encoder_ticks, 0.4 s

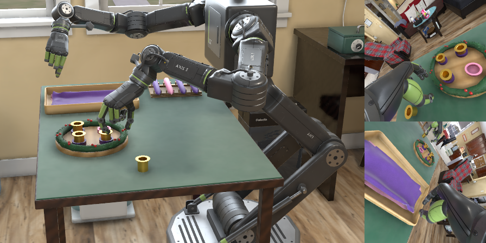R joints 70 29 -48 58 88 -82 -75, 622 -178 100, 24 1 -97, -1 100 1, 5, tips 15 32 124, 16 61 125, 6 44 74, -10 40 66, -22 39 60. L joints 51 71 -51 124 46 -80 64, 462 322 84, 4 0 -100, -97 -25 -4, 47, tips 15 -16 124, 24 -78 125, 6 -78 125, -10 -40 66, -21 -39 59. Torso joints 306. Base. Camera 594 1853 720, -19 -91 -38, -98 20 1
2849,2372,1506,2713,3055,1113,1199,5,15,32,124,16,61,125,6,44,74,-10,40,66,-22,39,60,2632,2854,1463,3460,2573,1143,2779,47,15,-16,124,24,-78,125,6,-78,125,-10,-40,66,-21,-39,59,306,0,0,2048

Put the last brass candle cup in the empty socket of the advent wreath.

2850,2371,1506,2709,3054,1113,1197,5,15,33,124,15,61,125,6,44,74,-10,40,66,-21,39,60,2545,3104,1472,3443,2708,1383,2675,47,15,-15,124,24,-77,125,6,-78,125,-10,-40,66,-21,-39,59,306,0,0,2048
